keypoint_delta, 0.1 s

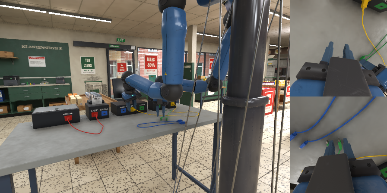R 101 276 1015, 0 100 0, -97 0 25, 28. L -90 224 1004, 4 91 41, 85 -25 47, 32. Base. Camera 320, 0 15 99, 100 1 0

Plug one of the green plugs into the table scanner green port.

R500518501500501500500500500 L500500500 B500500500
